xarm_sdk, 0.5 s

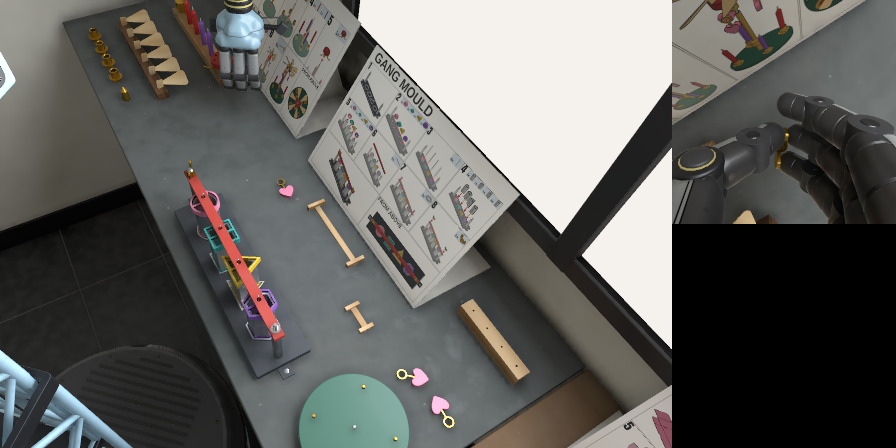R 742 -125 77, -13 -3 -99, -98 -17 13, 0, tips 0 -11 175, 30 3 176, 0 12 178, -30 6 177. Camera -172 -514 905, 57 9 -82, 23 -97 6
arm.set_servo_cartesian([741.7, -125.0, 76.6, 172.5, -0.4, -80.2])
arm.set_gripper_position(0)
arm.move_thumb(0.0, -11.1, 175.0)
arm.move_index(30.3, 2.5, 176.1)
arm.move_middle(0.0, 11.5, 178.1)
arm.move_ring(-30.3, 6.3, 177.0)

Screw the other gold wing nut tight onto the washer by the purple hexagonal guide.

arm.set_servo_cartesian([620.4, -178.8, 109.7, 172.0, -0.2, -54.7])
arm.move_thumb(0.0, -4.3, 172.1)
arm.move_index(30.3, 2.2, 175.9)
arm.move_middle(0.0, 4.0, 175.4)
arm.move_ring(-30.3, 3.6, 176.2)
